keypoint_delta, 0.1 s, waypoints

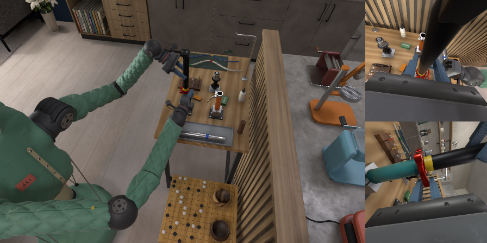R 51 884 903, 38 0 93, 0 -100 0, 18. L 16 773 931, 78 58 -24, -30 0 -95, 39. Camera 1051, 0 78 62, 100 0 0

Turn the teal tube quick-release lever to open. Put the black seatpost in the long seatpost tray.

R500501498500481501500516500 L499500499514499538490499464
